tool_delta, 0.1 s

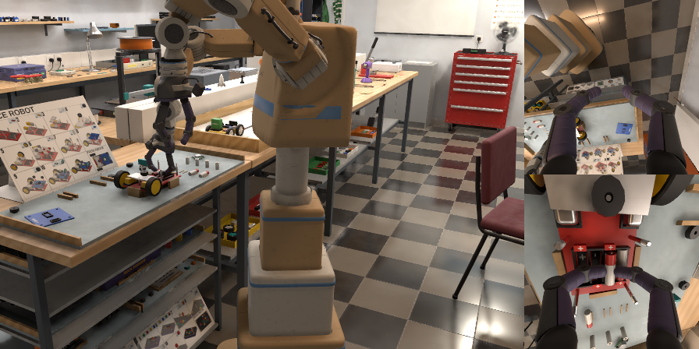R -349 542 1611, -23 97 8, -85 -24 48, 8, tips 0 -14 130, 0 10 130. L -190 287 1094, 0 100 1, -58 0 -81, 31, tips 0 24 146, 0 -23 147. Base. Camera 588, 0 32 95, 100 -2 0

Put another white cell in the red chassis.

R501499501500496499492t500504497i500492496 L500500500500500500501t500500500i500500500 B500500500
